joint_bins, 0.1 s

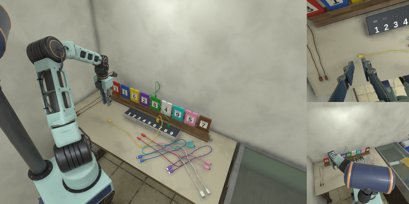R joints -74 35 -39 98 26 56 13, 385 355 153, 0 -1 -100, 22 -98 0, 26. Torso joints 346. Base. Camera -60 -457 865, 57 53 -62, 70 -72 3

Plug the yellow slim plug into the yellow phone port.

129 128 128 130 129 126 128 48 128 128 128 128
